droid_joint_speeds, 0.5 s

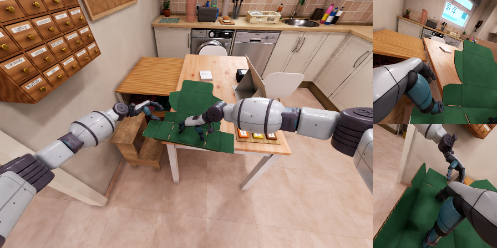R joints 97 34 -101 90 87 -32 -18, 716 11 760, 1 3 -100, 34 94 3, 119, tips 21 -14 152, 30 130 154, 6 130 154. L joints 65 43 -52 68 110 -30 0, 865 237 779, 4 -78 -63, -100 -2 -4, 72, tips 21 -12 153, 30 -104 155, 6 -105 155. Torso joints 466. Base. Head 4 48. Camera 200 5 1425, 67 5 -74, 7 -100 0

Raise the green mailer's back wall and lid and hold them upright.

[0.00, 0.00, 0.00, 0.00, 0.00, 0.00, 0.00, 0.00, 0.002, -0.001, -0.001, 0.000, 0.000, 0.000, -0.002, 0.002, 0.000, -0.02, -0.13, 0.09, -0.13, 0.16, -0.21, -0.25, 0.40, 0.000, 0.000, 0.000, 0.000, 0.000, 0.000, 0.000, 0.000, 0.000, 0.000, 0.000, 0.000, 0.000, 0.00, 0.00]
